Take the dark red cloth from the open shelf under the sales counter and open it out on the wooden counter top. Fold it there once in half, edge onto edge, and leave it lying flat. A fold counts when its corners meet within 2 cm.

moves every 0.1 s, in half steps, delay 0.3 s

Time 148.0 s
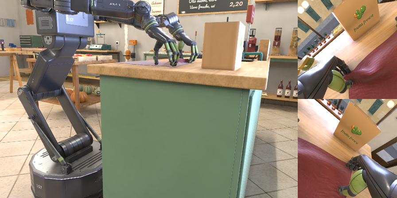C513 R518513470501600499587499451063t515506624i521586625m504584625r487586622l473588610e419457477 L548511524500600500412500548021t515472624i520437624m504434624r488439622l472437609e488460603

Rt500501500
L499502502t500505500i501494501m500494501r499494501l500494501
Lt499514500i500483501m500485501r499482501l499484502
L499502502t499520500i500477500m500480500r500477500l498477500
L500502500t500518500i500478500m500482500l499480499
L503502500i500483499m500486499r501489499l502488498
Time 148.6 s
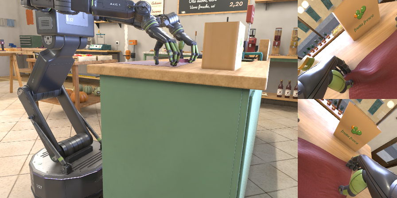C513 R518513470501600499587499452063t515508624i521585625m504586625r487586622l473588610e419457477 L548511524500600500412500548025t515474624i521435625m504432625r487437622l472435610e488460603

L503502500t500504500i500489499m500490500r500494499l502494499
L503500500t500501500
L503500500i500498500
L504500498i500504501r500499500
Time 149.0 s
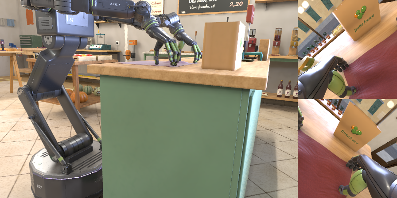C513 R518513470501600499587499452063t515508624i521585625m504586625r487586622l473588610e419457477 L549511523500600500412501548066t515493624i521411625m504412625r488415622l472411609e487460602

L504500498i500506501m499498501
L503500500
L503500500t500496500i500502500m500500501r500503500l500502500
L503502500t501491500i500503500m500502500l500502500
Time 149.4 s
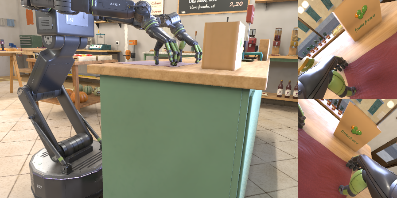C513 R518513470501600499587499452063t515508624i521585625m504586625r487586622l473588610e419457477 L550511523500600500412500548069t515493624i521408625m504410625r487413622l473412609e487460601

L503502500t501488500i500505500m500503500r500503500
Rm501502501 Lt500491500m500503500r500503500l499500499
Lt500495500m500503500r500504500l499500498
Lt500498500i500503500m500504500r500505500l499501498
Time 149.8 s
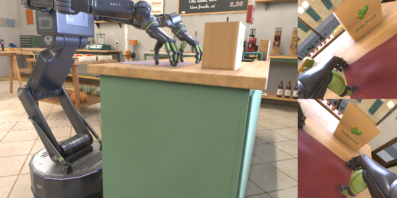C513 R518513470501600499587499452063t515508624i521585625m504586625r487586622l473588610e419457477 L551511522500600499412501548061t515489624i521413625m504412625r487415622l473416611e487460599

Lr500505500l499502498
Lt500500499
Rm500503501 Lm500502500l500502500
Li500502500r500502500
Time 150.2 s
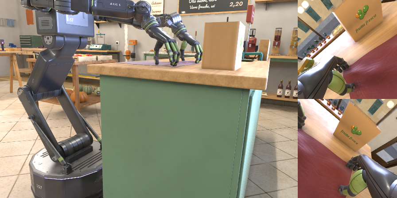C513 R518513470501600499587499451063t515508624i521585625m504586625r487586622l473588610e419457477 L551511522500600499412500548052t515483624i521416625m504415625r487419622l473419609e486459598

hold
L502500501503500502500
R497502500m499502500 L507498500505500506500t500510501i500495500m500495501r500489500l501492500
R500502500 L508498499504500508500i500493500m500494501r500489500
L507500497i500491500m500493501
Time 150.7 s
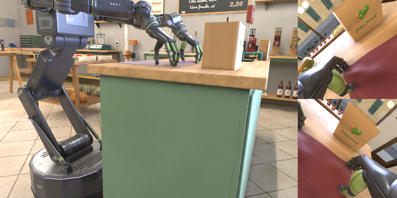C513 R518513470501600499587499451063t515508624i521585625m504586625r487586622l473588610e419457477 L551511522500600499412501548051t515483624i521418625m504417625r488423622l472421609e486459598

R500492500 L506494499t500504500m500494500l500498500
R498480499 L504482501
R500478500 L502480501i500501500m500497500l499499500
Rm501499500 L496484502i500502500m500501500l499498500
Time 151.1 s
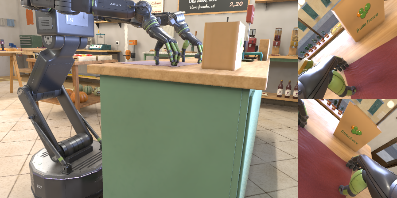C513 R518513470501600499587499452063t515508624i521585625m504585625r487586622l473588610e420457477 L553510521497600502412496548065t515493625i521412625m504413625r487412622l473413609e484458592

R496494502m501498500 Li500503500m500503500l500498500
hold
Rm500499500
L496498502
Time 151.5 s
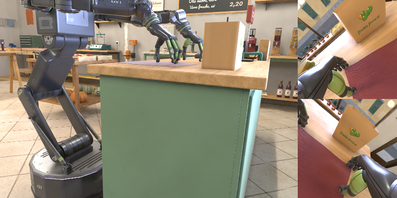C513 R519511469500600500587500451063t515508624i521585625m504587625r487586622l473588610e420456477 L554508521496600502413496548068t515494624i521411625m504409625r487412622l472411609e484456590

hold
R496496502
hold
R496496502
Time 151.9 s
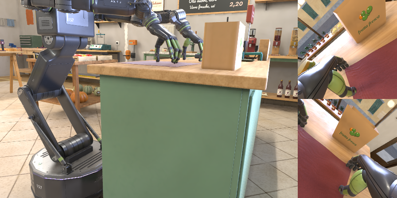C513 R518511469500600500587500451063t515508624i521585625m504586625r487586622l473588610e420456477 L554508521496600502412496548066t515494624i521413625m504412625r488412622l473411609e484456590

hold
hold
R493480503t500506500i500495500m500495500r500495500l500496500 L484480509498500496500t500493500i500508500m500507500r500507500l499505500
R490464503498500496500 L469464513496500492500t500496500i500502500m500501500r500506500l499505500
R488454506m500495500r500495500e489474485 L462456520496500492500i500503500m500503500r500503500l500500499e526490574
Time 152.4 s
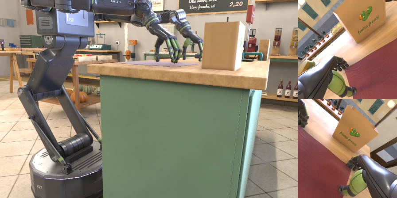C513 R518510470500600500587500451063t515508624i521585625m504586625r487586622l473588610e420456477 L554508521496600502412496548066t515494624i521413625m504412625r487412622l473411609e484456590

R466452518t500505500i500495500m500495500r500495500l500497499 L446454528496500495500t500496500i500505500m500505500r500505500l500503498e523484575
R442450528t500502500i500498500m500499500l500496500 L429452538i500505500m500505500r500505500e520484580
R420458534500500503500t501514499i500492499m500496499 L416458546t500496500i500505500m500505500e514486581
R408468541t500504500i500497500m500498500 L411466550502500504500t500496500i500503500m500504500
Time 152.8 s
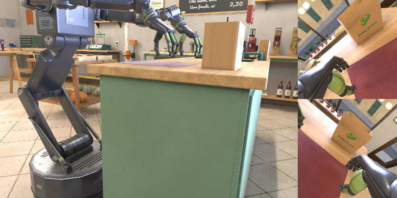C513 R517505470502600499587498451053t515513624i521581625m504581625r487581622l473584610e418453474 L550502523501600500412501548059t515490624i521416625m504415625r488418622l473419611e488455602

R402482546502500504500t501514498i500492499m500494499l500499500 L408480555t500487498i500507499m500504499
R402492546t500495500i500502500m500500501 L406490554t500498500i500501500m500502500
R401502548500500503500i500503500m500501500 L406500554
R401506548t499491501 L406506554e495500555
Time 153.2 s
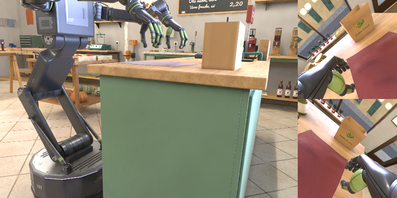C513 R500496478502600499587498451039t515522624i521574625m504577625r487577622l473580610e407448464 L531494534502600500412502548047t515485624i521423625m504422625r488422622l473420609e492452620

R402508549 L406506554
R406510547e461502483 L410506552
R437506531 L440504534
R475502512 L476502513
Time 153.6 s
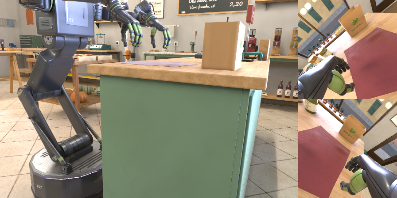C513 R479496489501600500587499451044t515518624i521576625m504577625r487577622l473579609e395449457 L512495546502600500412502548044t515483624i521423625m504423625r488422622l473420609e491453634

hold
L501500498500500503500
hold
R498500503 L496500502
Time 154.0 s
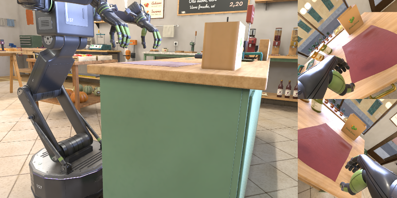C513 R469497494501600500587499451045t515517624i521577625m504577625r487577622l473579609e389449454 L501495552501600500412501548045t515483624i521423625m504423625r488422622l473420609e490453641

R499526516500500503500 L501526508502502501500
R501556530502500504500 L508556513502502504500
R504564529502500504500 L511564512502500504500
R502552521 L508554510502498504500
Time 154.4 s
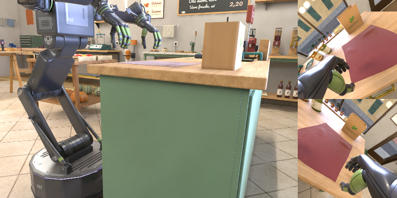C513 R469498494500600500587500451045t515517624i521577625m504577625r487577622l473579609e390449455 L502496552500600500412500548045t515483624i521423625m504423625r488422622l473420609e490453641

R500538510502500501500 L501538506
R497528505 L497526500
R497514500 L497514500
hold
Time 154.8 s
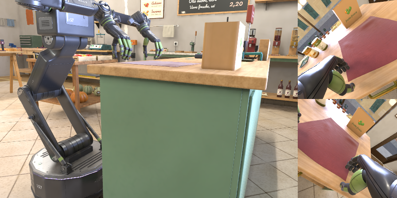C513 R470510499497600501587503451045t515517624i521577625m504577625r487577622l473579609e394456457 L504508554497600502412497548045t515483624i521423625m504423625r488422622l473420609e489459643

hold
R480502508e495494497 L476502513
R463504518 L454504524
R452504523 L441504532e494500523
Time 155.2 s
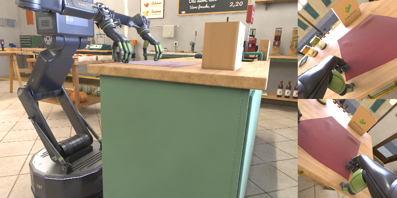C513 R470513500497600502587503452045t515517624i521577625m504577625r487577622l473579609e394458457 L504511554497600501412497548044t515483624i521423625m504423625r488422622l473420609e488461643

R451504524498500499500 L441504532500502500500e493502524
R459508520492500487500m500499501 L450508526495502487500e491510523
R467512516486502475500 L461512521487500474500i500502500
R471514514483502469500i501499501m499499501 L465514519483500469500
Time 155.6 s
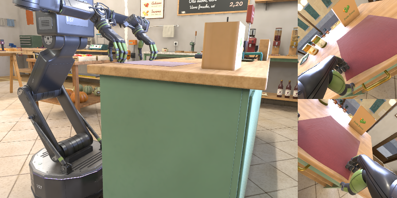C513 R463514503498600502587502452046t515517624i521577625m504578625r487577622l473579609e392457457 L495512559498600501412498548045t515483624i521422625m504423625r488422622l473420609e487461646

R475516512481500467500m499498501 L469514517481500467500
R476516510481500467500i500499500 L472514515481500467500
R479516510482502466500i499500499m500496500 L475514512482500466500m500502500
R483516507482502466500 L479514510482500466500e484540506
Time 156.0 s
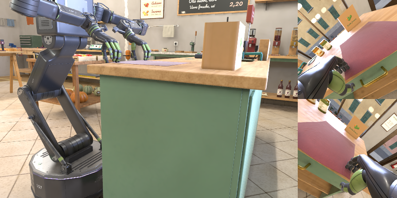C513 R458515506514599492586483452046t515516624i521577625m504579626r487577622l473579609e390462457 L489513562515599492414517547045t515483624i521423625m504422625r488422622l473420609e485465651

R487516505482500466500m501495499e501540516 L481514509480500466500e481536503
R490516503481500465500m501494499e503536517 L485514507480500466500m500503500
R493514503481502465500e493548520 L489514505481500465500
R494514501482502466500e478560524 L493512503481500465500i499502500
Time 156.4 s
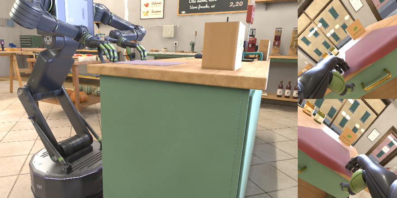C513 R455518508541588477577453457047t515516624i521577625m503579626r487577622l473579609e389471459 L485516564542588478423547542046t515483624i521423625m504422625r488422622l473420609e481474654

R496512499482502466500e465562522 L494512501481500465500
R498512499481500465500m500495498e462560522 L497512500481500465500
R500512497481500465500e463556525 L497512500481500465500
R501512498481502465500e463554528 L500512500481500465500
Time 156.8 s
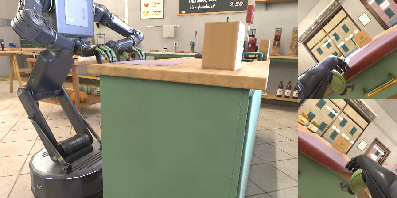C513 R455520508562571466561429465046t515516624i521577625m504578626r487577622l473579609e387481463 L485518565562570466438571534045t515483624i521423625m504423626r488422622l473420609e477481654

R502510497481502467500e468546529 L501510498481502467500i501501500e482530487
R501508498488500479500e480528518 L501506498488502479500e486522495
hold
R498500499500500497500m499497500
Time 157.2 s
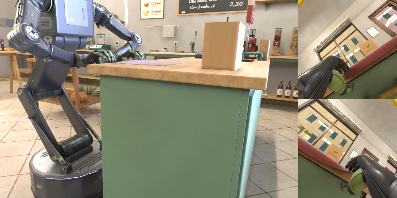C513 R456521507577547457541412477045t515516624i521577625m504576625r487577622l473579609e379493468 L485519564578547458459588522044t515483624i520424625m504424625r488422622l473420609e474488651

hold
Rm500497500 Lm499500499
Rt500501500m500497500r500498500 Lt500499500i500502500m500502499r500501500l500502500
R501496498t500505500i500496500m500495500r500495500l500496500 L501494498t500495500i500506500m500505500r500505500l500506500
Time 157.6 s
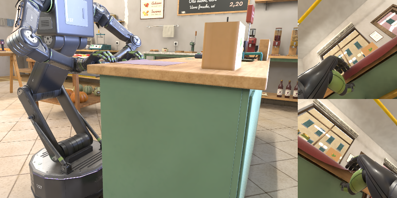C513 R456522507580540456535408480045t515516624i521577625m504576625r487577622l473579609e377497470 L486520564580540456465592519044t515483624i521424626m504424625r488422622l473420609e472491650

R502488497m500495500r500494500e492500497 L502488497
R503486495i500496500r500494500l500496500e487502498 L504486498t500495500i500506500r500505500l500506500
R502488497t500504500i500496500m500495500r500494500l500496500e486504500 L501490498t500496500i500506500m500505500r500505500l500505500
R500492500i500496500m500496500r500494500l500496500e490502500 L499492502t500496500i500506500m500505500r500505500l500505500
R497492500t500504500m500496500r500494500l500496500 L497492500t500496500i500506500m500505500r500505500l500505500
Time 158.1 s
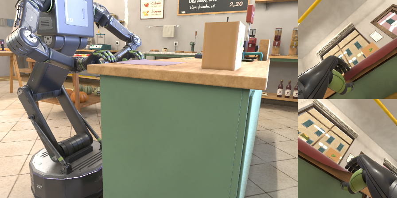C513 R456520507580540456535408480037t515520624i521573625m504572625r487572622l473576609e376497470 L486518563580540456465591519035t515479624i521429626m504428625r488427622l473426609e473490650

R497492500t500504500i501497500m500495500r500494500l500496500 L498492503t500495500i500506500m500505500r500505500l500505500
R497492500t500504500i501497500r500494500l500495500 L497492500t500495500i500506500m500505500r500505500l500505500
R497492500t500504500i500497500m500495500r500494500l500495500 L497492500t499495500i500506500m500505500r500505500l500505500
R497492500t500504500i500497500m500495500r500494500l500495500 L497492500t499495500i500506500m500505500r500505500l500505500
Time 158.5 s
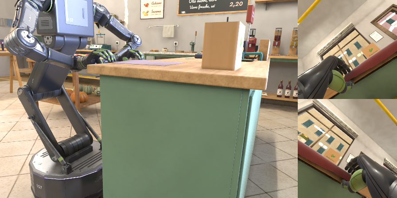C513 R457519507580540456535409480030t515523624i520570625m504568625r487566622l473572609e374497470 L486517563580540456465591519026t515476625i521435626m504433625r488432622l473431609e473489651

R499492502t500504500i500497500m500495500r500494500l500495500 L499492502t500495500i500506500m500505500r500505500l500505500
R499492502t500504500i500497500m500495500r500494500l500494500 L499492502t500495500i500507500m500505500r500505500l500505500
R499492502t500504500i500499500m500495500r500494500l500494500 L499492502t500495500i500507499m500505500r500505500l500505500
R500492500t500504500i500502500m500495500r500494499l500494500 L500492500t500495500i500507499m500505500r500506500l500505500
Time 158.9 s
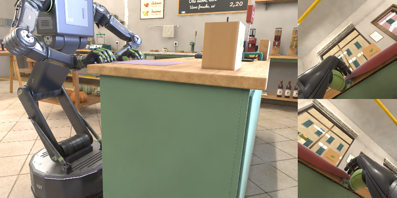C513 R456518507580540456535409480020t515529624i521566625m504561625r487558622l472565609e374497470 L486516564580541456464591519013t515469625i521442626m504440625r488439622l473438609e473489651

Rt500504500m500495500r500494499l500494500 Lt500495500i500506498m500505500r500506500l500505500
R498496499t500505500m500495500r500495500l500494500 L498496499t500494500m500505500r500506500l500505500
Rt500505500m500495500l500494500 Lt500493500m500506500r500506500l500505500
Rt500505500i500501500m500495500l500494500 Lt500494499m500507499r500505500l500505500
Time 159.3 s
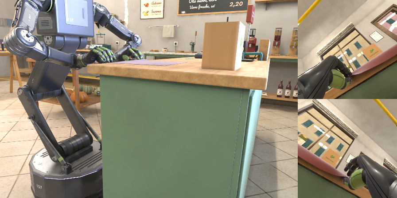C513 R457517507580540456535408480013t515533624i521564625m504556625r487552622l472559610e374496469 L486515564580541456464591519002t515464625i521449626m504445625r488444622l472443609e473488651

Rt500505500m500494500 Lt500490497i499504499m500503498
Rt500506500 Lt501484494i498508497m501505497
Rt499507499i500501500m501497498 Lt501479493i498511496m501505497
Rt499507499
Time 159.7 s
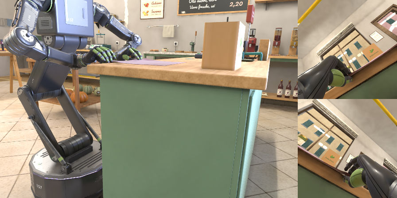C513 R457516507580540456535408480007t516537625i521567625m503552627r487547622l472551610e374496469 L486514564580540456465591519000t515463626i522449626m504450627r487452622l472450609e473488651

Rt499507499 L500498500
Rt500504499m501495498r500506500l500505500
Rt500508496i500497499m500493497
Rt501513494i499494499m501491496
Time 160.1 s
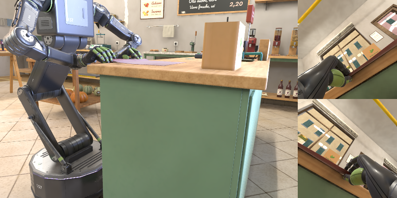C513 R456516507580540456535408480004t515541625i521568625m504553627r487547622l472549610e374496469 L486514563580540456464591519000t515462626i521450625m504450626r488453622l472451609e473488651

Rt501515494i499494499
Rm501491496
hold
R499494502500500503500 L499494502502500501500
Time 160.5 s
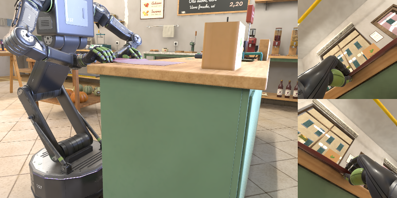C513 R456516507580540456535408480000t516545624i521565624m503553627r487552622l472554610e374496469 L486514563580540456464591519000t515462626i521450626m504449626r488453622l472451609e473488651

R496484502503500507500 L497482500504500505500
R494472501506500512500 L497470500506498512500
R496466502512500521500 L497466500512498521500
R498464503516500526500i500497499 L500464500515500528500
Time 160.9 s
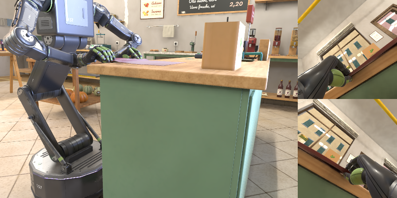C513 R456516507579542456537409480000t517547623i520563624m503553627r487553622l472554610e374496469 L486514564580542456464591520000t515462626i521450626m504449626r488453622l472451609e473488652

R499466502517498529500e510476482 L501464498515500530500e519464508
R499470502515498528500e514474483 L501470498515500528500
R499482502509498516500e509486491 L498484499509500516500
L497494500
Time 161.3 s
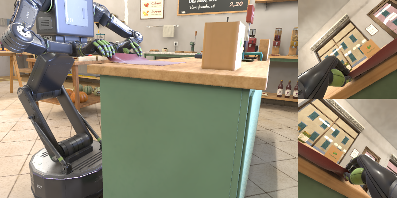C513 R456510507571558460550418472000t518548623i520563624m503552627r487553622l472554610e374493467 L486507564572558461449582528000t515461626i521450626m504449626r488453622l472451609e475484654

R497498500500500500500
hold
hold
hold
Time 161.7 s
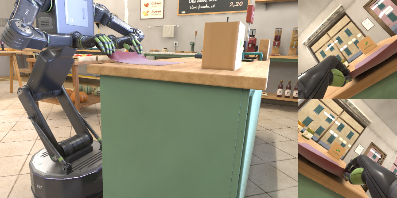C513 R456507507565567464558425468000t518548623i520563624m503552627r487553622l472554610e375490464 L486505563565567464441574532000t515461626i521450626m504449627r488453622l472451609e478480655

hold
R508486496508500513500 L508484496508500513500
R516472491513500526500 L519472491514500525500
R524464487515500530500 L525464486515500530500
R526466487517498531500 L527466482517500531500
R521466490517498531500e534458487 L522466486517500531500
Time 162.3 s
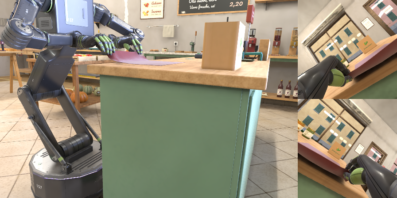C513 R456506507563570465561428466000t518548623i520563624m503552627r487553622l472554610e376489464 L486504563563570466439572533000t515461626i521450626m504449627r488453622l472451609e478478655

R513466495517498531500e534458490 L516466491517500531500
R517466490515500530500e533460491 L520466489517500531500
R528466485515500530500 L529466483517500531500
R539466479517498531500 L539466479517500531500
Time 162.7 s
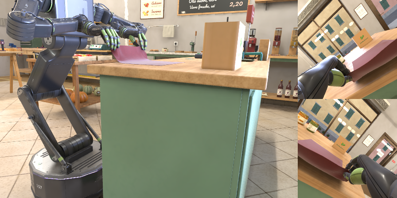C513 R461500504545586475575449458000t518548623i520563624m503552627r487553622l472554610e382481461 L491498560545586475425552541000t514461625i521450626m504449627r488453622l472451609e483469653

R546464476517498531500 L547464474517500531500e517456468
R549462471517500531500 L552462471517500531500e518456464
R547464474517500529500 L549464471517500529500
R530476485510498517500 L529478483509500519500
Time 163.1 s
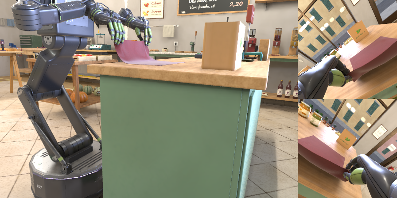C513 R467493501524596486584472453000t518548623i520563624m503552627r487553622l472554610e390473460 L497491558524596487416528546000t514461625i521450626m504449627r488453622l472451609e487459649

L506492495
R496496502500500500500
hold
L499498502
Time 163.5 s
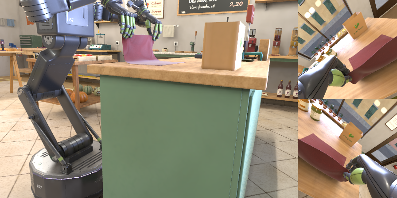C513 R476487496505600497587495452000t518548623i520563624m503551627r487553622l472554610e398466462 L506485552505600498412505548000t514461625i521450626m504449627r488453622l472451609e490452641

hold
hold
R498500499
R498500499
